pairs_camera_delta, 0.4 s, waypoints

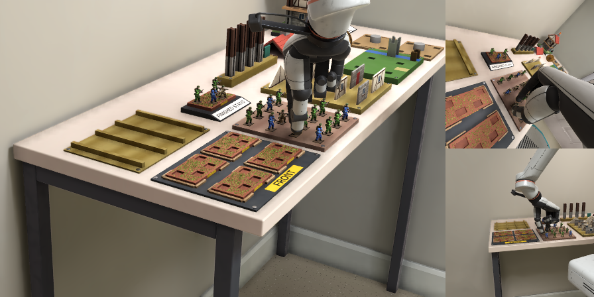R 129 -52 1300, -4 90 43, -2 -43 90, 3, tips 21 49 177, 22 84 178, 9 62 105, -14 57 94, -31 56 85. Camera 501, 5 -92 -40

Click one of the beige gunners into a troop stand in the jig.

position x=+0 y=+4 z=+2 rotation rx=+0.0 ry=+0.0 rz=+0.1 grip=-3 thumb thumb_x=+0 thumb_y=+6 thumb_z=+0 index index_x=+1 index_y=-5 index_z=+0 middle middle_x=+0 middle_y=+0 middle_z=+0 ring ring_x=+0 ring_y=+0 ring_z=-1 little little_x=+0 little_y=+0 little_z=+0
